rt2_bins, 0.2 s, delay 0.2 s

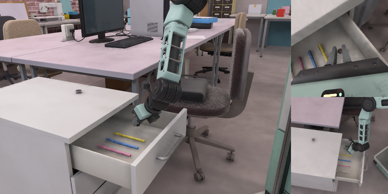R 608 -418 540, 29 -61 -74, -91 -42 0, 17. Camera 829 411 970, -27 -89 -36, -95 30 -1

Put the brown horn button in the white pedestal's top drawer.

0 128 128 127 128 128 128 220
